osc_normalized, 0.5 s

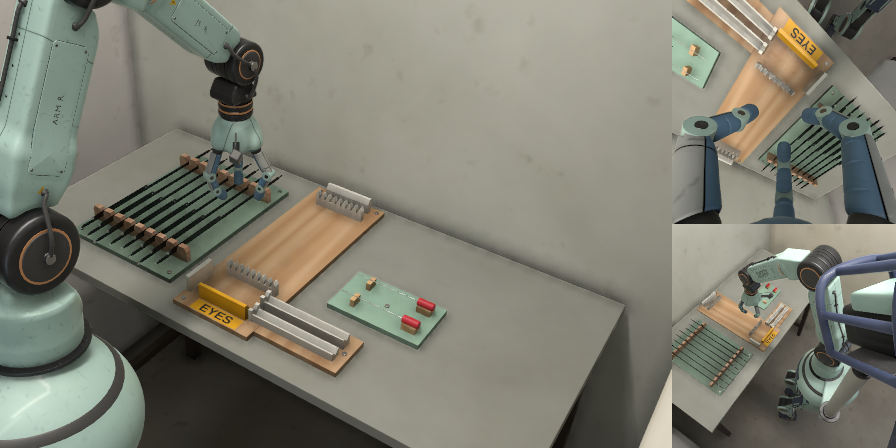R 383 -151 215, 0 0 -100, 14 99 0, 53, tips 0 -41 147, 27 16 147, -27 16 147. Base. Camera -729 -626 989, 79 20 -58, 28 -96 5

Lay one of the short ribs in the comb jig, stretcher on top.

[0.374, 0.258, -0.292, 0.001, -0.012, -0.094, 0.74, 0.000, 0.081, -0.012, -0.083, -0.046, -0.024, 0.078, -0.046, -0.024, 0.000, 0.000, 0.000]
